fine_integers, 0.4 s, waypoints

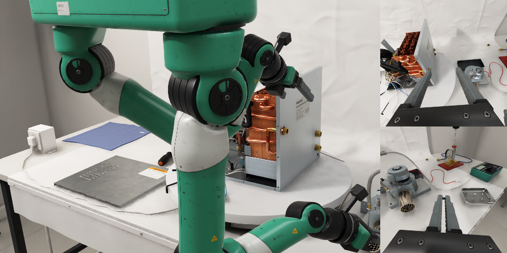R 403 -335 132, 81 -40 -42, -47 -88 -8, 7. L 440 -32 404, 80 18 -58, 22 -98 0, 64. Base. Camera -453 -716 689, 60 74 -30, 77 -64 -6
40270,-33468,13201,24071,-6695,15644,653,44021,-3237,40418,-26884,-2991,-13931,6355,0,0,0

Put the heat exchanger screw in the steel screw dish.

41155,-43328,12201,23885,-8622,13401,436,43958,-3265,40366,-26887,-2921,-13939,6355,12,-22,0
